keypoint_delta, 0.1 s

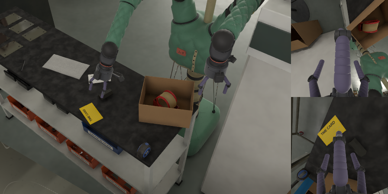R -229 1120 1018, -29 93 -24, -45 9 89, 76. L 274 871 810, 0 100 0, -90 0 43, 102. Camera 1223, 1 75 66, 100 -1 0

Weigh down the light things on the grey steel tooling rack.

R496503503491500501531511515 L500500500
